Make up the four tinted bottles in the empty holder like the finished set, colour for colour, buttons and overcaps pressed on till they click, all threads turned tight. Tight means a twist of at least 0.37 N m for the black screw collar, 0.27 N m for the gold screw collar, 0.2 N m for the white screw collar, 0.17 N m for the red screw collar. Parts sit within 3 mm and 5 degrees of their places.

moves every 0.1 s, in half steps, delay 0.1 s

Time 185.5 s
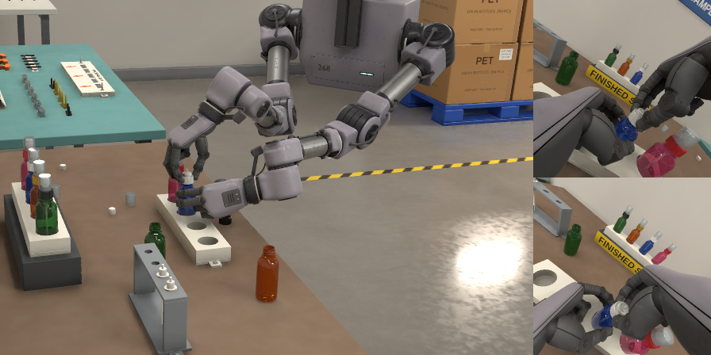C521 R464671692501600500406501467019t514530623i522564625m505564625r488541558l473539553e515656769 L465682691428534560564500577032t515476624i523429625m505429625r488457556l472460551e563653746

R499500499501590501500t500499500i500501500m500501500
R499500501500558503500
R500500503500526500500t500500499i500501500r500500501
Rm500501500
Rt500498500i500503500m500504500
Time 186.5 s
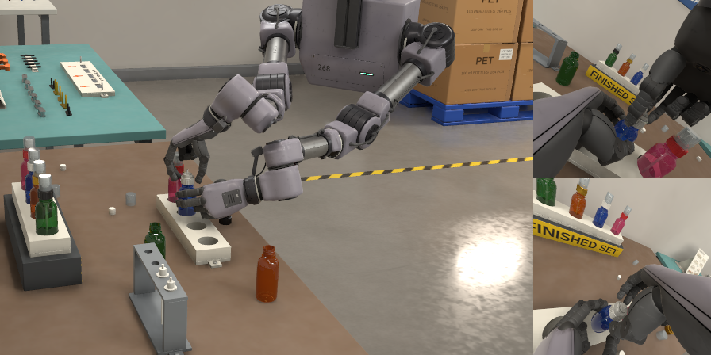C521 R464671691500600500402500522039t515520624i523575625m505572626r489540564l473537557e511641762 L465682691427534560563500577032t515476624i523429625m505429625r488457556l472460551e563653746

R499500501500402500500
R499500501500396500500
R499500501499396501500
R500500500499398501500
R500498500500394500500 Lt509450473i497530488
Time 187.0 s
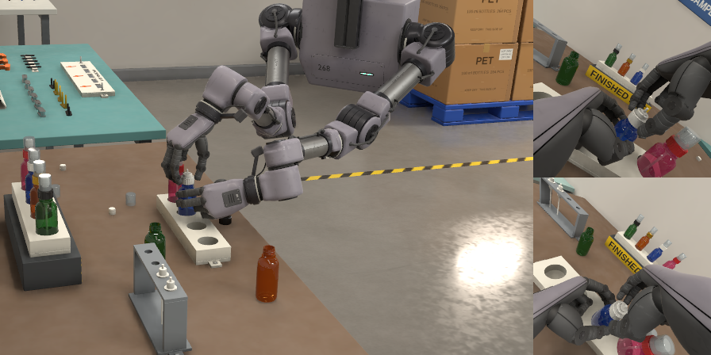C521 R464671692500600500423500436036t515521625i523572625m505572626r489540566l473537559e514660772 L465682691427534560563500577032t515476624i523429625m505429625r488457556l472460551e563653746

R499498499500396500500
R499498499500396500500
R500498500501394499500
R501498501501394499500
R499500501501394499500
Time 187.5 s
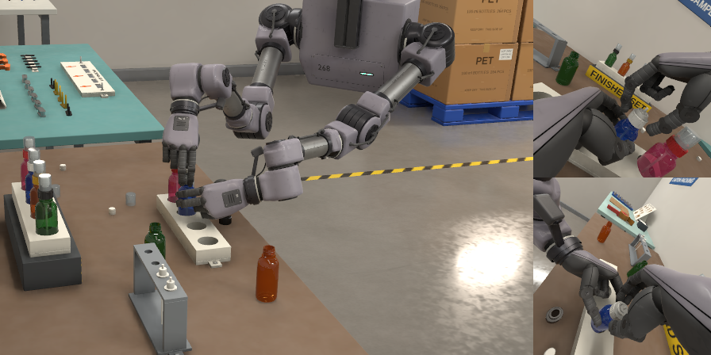C521 R465671691499600500512500401036t515521625i523572625m505572626r489540566l473537559e497661775 L465682691427534560563500577032t516476624i523429625m505430625r488457556l472460551e563653746

R499500501501394499500
R499498501500418497500
R499498501500464497500
R500500503501490499500
hold
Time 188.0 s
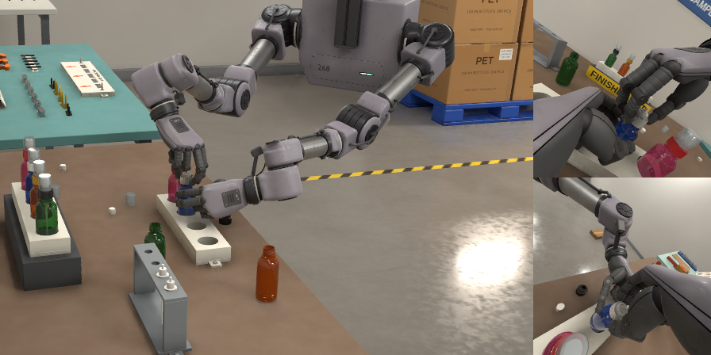C521 R464671691499600499577500437036t515521625i523572625m505572626r489540566l473537559e484645770 L465682691427534560563500577032t516476624i523429625m505430625r488457556l472460551e563654746

hold
Rt500505500i500497500m500496500
R499502499t500506500i500495500m500494500
Rt500506500 Lt506450473
Rt500506500i500495500m500494500
